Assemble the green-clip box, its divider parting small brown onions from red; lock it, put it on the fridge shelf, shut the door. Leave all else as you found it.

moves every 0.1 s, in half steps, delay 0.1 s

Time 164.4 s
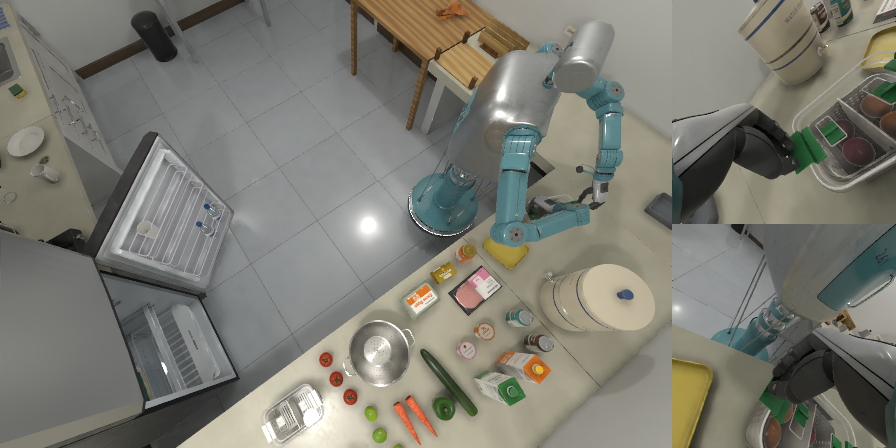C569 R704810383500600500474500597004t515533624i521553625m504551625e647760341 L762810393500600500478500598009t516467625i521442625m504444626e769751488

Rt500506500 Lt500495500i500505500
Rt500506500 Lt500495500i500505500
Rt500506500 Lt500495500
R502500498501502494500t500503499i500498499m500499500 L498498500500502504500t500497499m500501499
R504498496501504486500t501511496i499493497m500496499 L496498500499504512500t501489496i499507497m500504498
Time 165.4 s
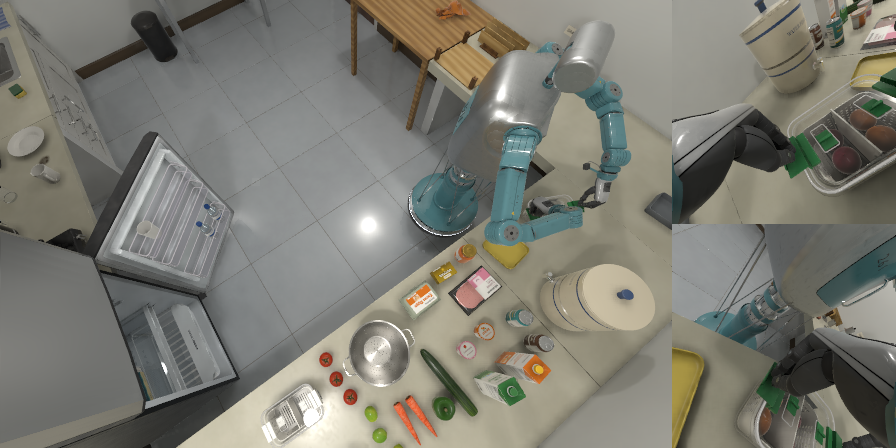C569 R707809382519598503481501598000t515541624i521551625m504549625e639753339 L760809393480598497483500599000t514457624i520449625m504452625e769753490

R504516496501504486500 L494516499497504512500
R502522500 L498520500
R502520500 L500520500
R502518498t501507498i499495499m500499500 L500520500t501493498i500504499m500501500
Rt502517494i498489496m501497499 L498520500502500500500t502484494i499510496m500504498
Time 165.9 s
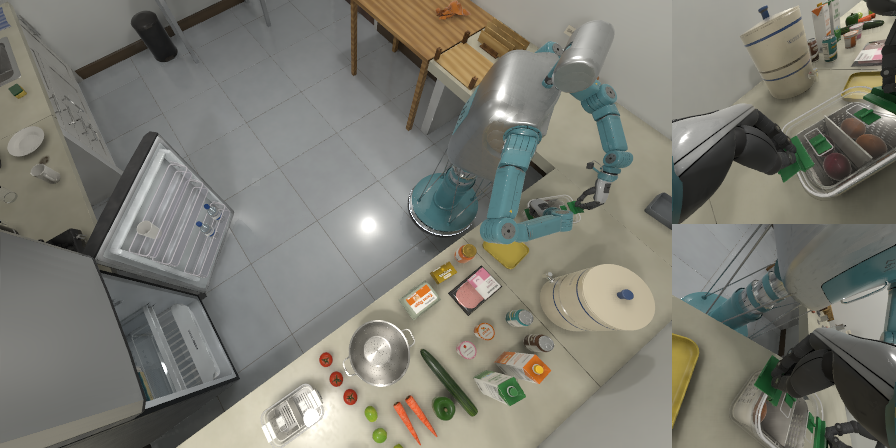C569 R708812382531595504485501599000t515540624i521550625m504548624e634749339 L759811393470595495486501599000t514459623i521450625m504451624e768757490

Rt503526489i498483492m501494497 Lt503475489i498515493m501506497
L498518502i498515492
Lt504477490
Li498515493
R504512498 L500516502
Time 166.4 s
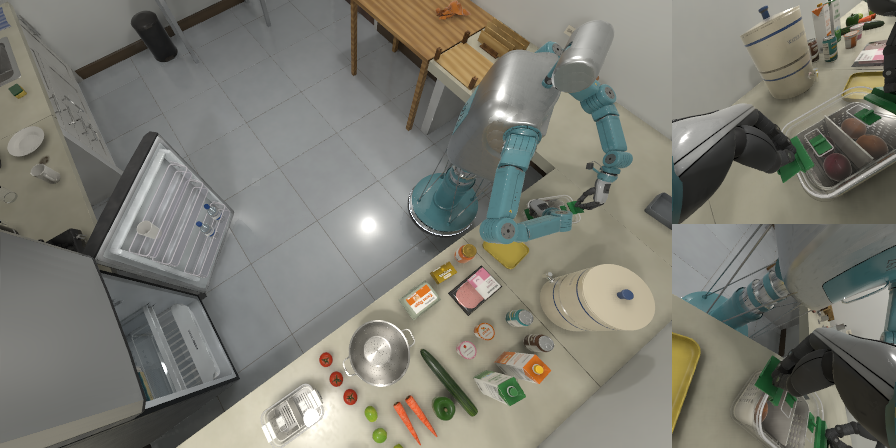C569 R708812381531595504485501599000t514543623i520549625m505547623e634749339 L759811392470595494486501599000t514456623i520450625m505453623e768757490

R502502498 L502504502
R496492498 L506494503
R480490496502500500500 L520494504
R464496496 L534496506
R468508497 L530508505
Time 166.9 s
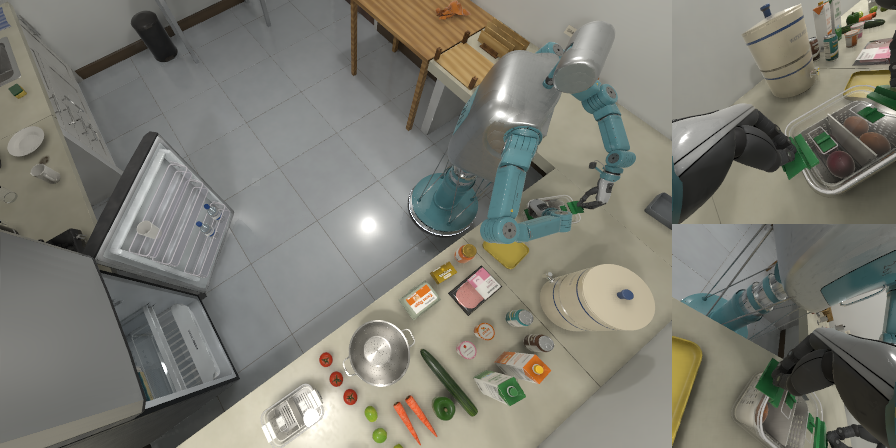C569 R705811381531595504485500599000t514543623i521550625m505547624e633746339 L762811393470595495486500599000t514455623i521450625m505452624e768756491

R482518498 L520520504
R490524497 L510526501
R492526499 L506526501
R496526500t503519491i499486493m500496497 L502526500
R502526500t503518492i499486494m500496498 L498526500e496506496
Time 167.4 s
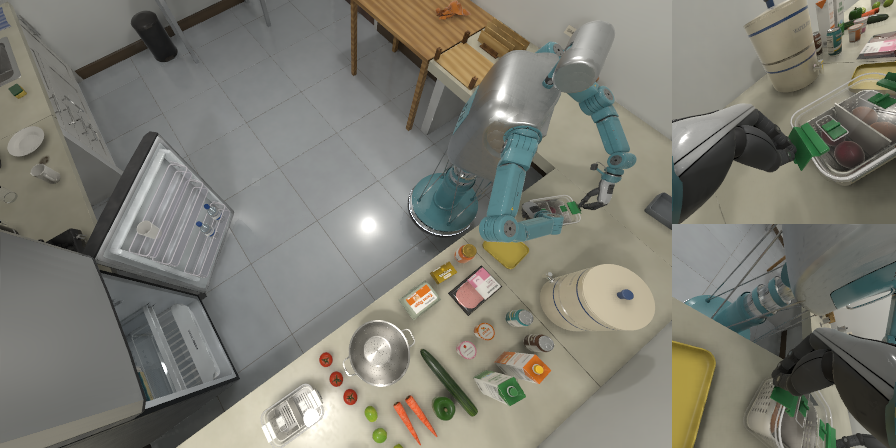C569 R701816380531595505485500599000t514543623i521550625m505547624e630742339 L766816394470595496486500599000t514455623i521450625m505452624e767759490

R508524501t504521490i499484492m500495497 L492524499
R512520503t504523489i500483492m500494497 L488520499
R512516501 L488516499
R510512501i498484492 L490514499
R508510499 L490512499t503485494i499511495m499503499
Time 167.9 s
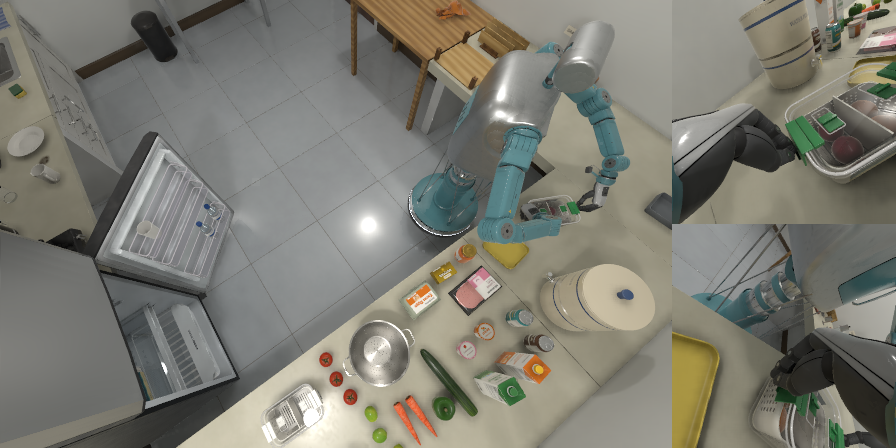C569 R703821381530595505485500599000t515544623i523549625m504547623e632749340 L764821394470595495485500599000t514456623i521450625m505452624e766760489

R508510499t503518492i496487494m501497499 L488514499t501493497i500505498m499501500
R508512499t502510496i498492497m500500501 L486516499t501501500i501500500m499498501
R508512499t500502499i498498499m499503502 L486518499t501501499m499498501
Rt499498500i497501500m499504503 Li500499500
R506510497m499505503 Lt500499499
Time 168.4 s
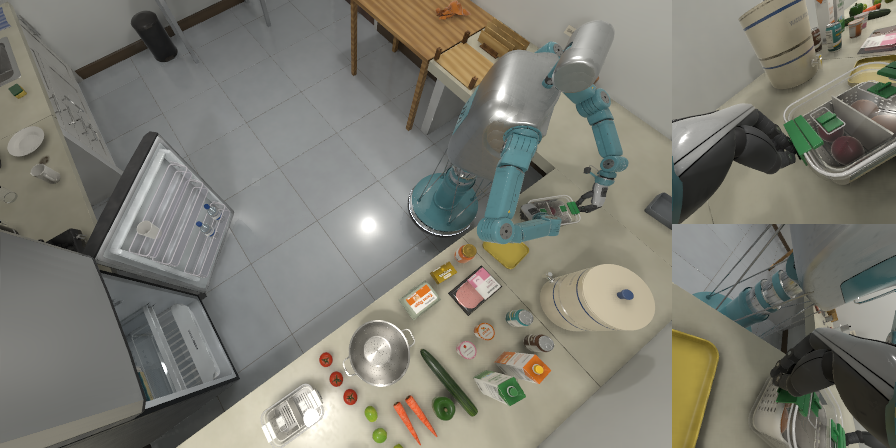C569 R704822381531595505485500599000t515542623i523550625m504545622e632751340 L764821393470595494485501599000t514459623i522451625m504450625e765761489

Ri500499500 Li501498501
Rt500501499
Rm499505504
hold
R504502496t500499500i500501500m499507505 L490510501t501500500i501495501m500499500
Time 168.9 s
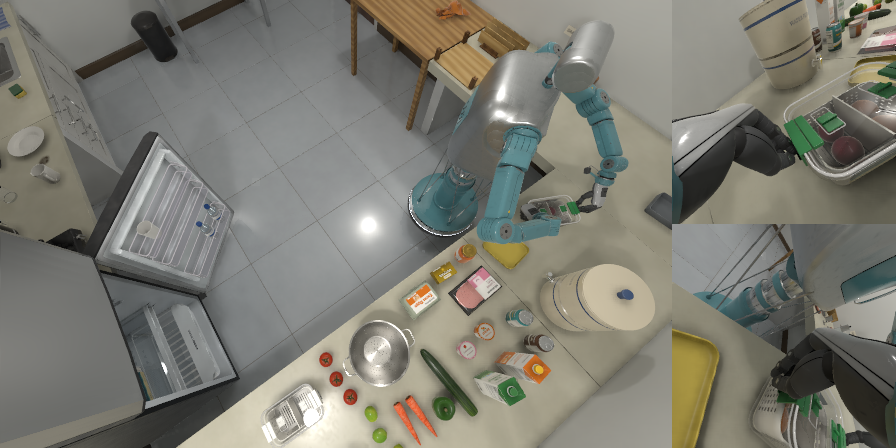C569 R704823381531595505484500599000t515541623i523550626m504545621e632751340 L764821393470595494485501599000t513460623i522452625m503450625e765761489

R502492496t499492501i500508501m498515505 L496500502t501508500i502488502m500492500
R500472496t499484501i501517502m498520504 L500480502t501516500i501480502m501484500
R498448500t499483500i500521501m498521502 L506454503t501517501i501478502m501483500
R496432500t500489500i499513499m499517500 L506432501i500482500m501488500
R492426499m500512500 L508426501t501505501i499490499m500494500
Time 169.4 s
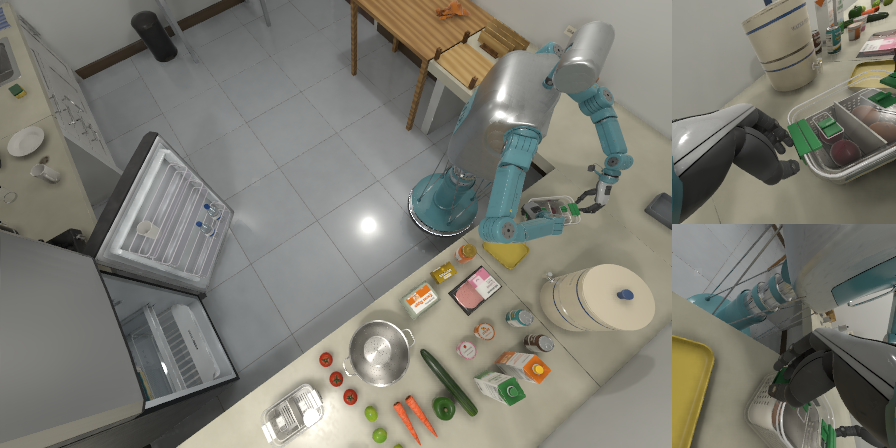C569 R703815380531595505485500599025t514526624i523567627m502566625e631746339 L765815394470595495486500599026t514474624i523433626m504434625e767759490

R494436499m502504500 L508436501i499498499
R496454500m502499500 L506452503i499502500e514470503
R498472500m501496500 L504472500t500499500
Rt501501501i499499500 L500488500t500499500i500502500
Rm500498500 Lt500498500i500502500
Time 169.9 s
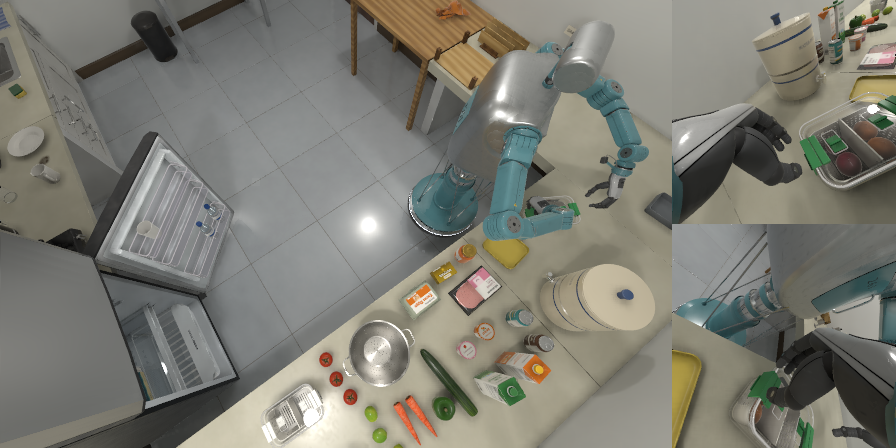C569 R702802380531595505485500599032t514523624i522570626m504570625e630733338 L766802394470595495486500599032t515477624i522429626m504431625e771751491

hold
hold
hold
hold
B496496498
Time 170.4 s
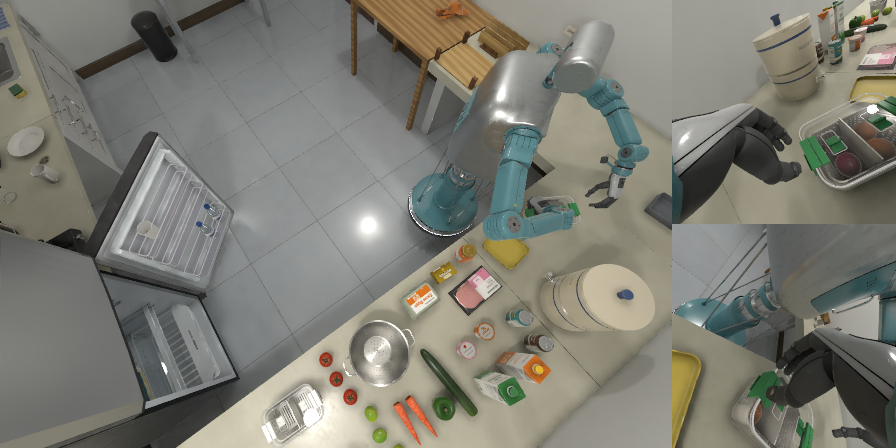C569 R702802380531595505485500599030t515524625i521569626m504569625e630733338 L766802394470595495486500599030t515475624i522431626m504431625e771751491

B487487495
B477477491
B469469488
L496500498 B462463485
B458460484
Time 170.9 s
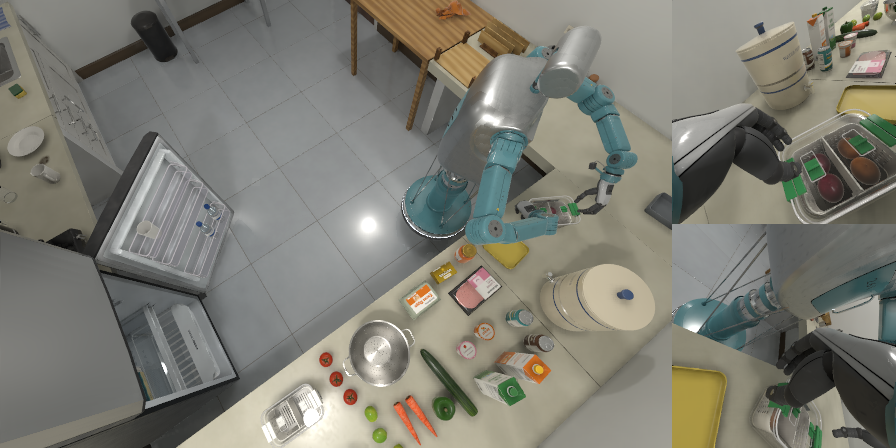C569 R685802374531595504488500599030t515524625i521569626m504569625e615733334 L749802385469595496489500599030t515475624i522431626m504431625e759751484

B456458483
B457458483
R500500500 B460461484
L502500500 B466467486
B473474489
